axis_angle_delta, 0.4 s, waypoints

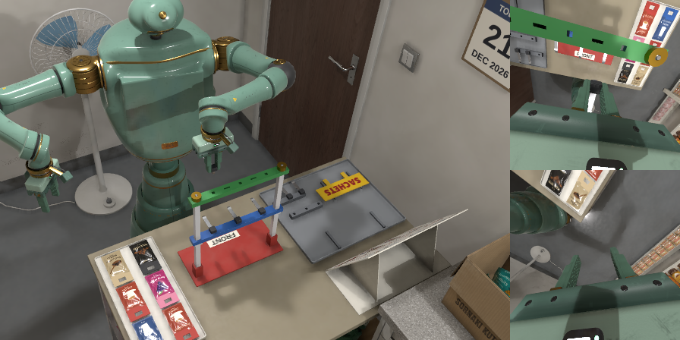R 399 -411 352, 1 0 -100, 87 -49 1, 55. L 463 61 417, 1 1 -100, 16 -99 0, 19. Base. Camera 1556 -291 1543, -65 29 -70, 35 94 7

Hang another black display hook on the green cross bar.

right position: 0.0 0.0 0.0; rotation: 0.99 0.11 -0.04 0.1
left position: 6.1 -2.2 1.6; rotation: -0.63 -0.78 0.09 0.5; gripper: 0.0
base: 0.0 0.0 0.0
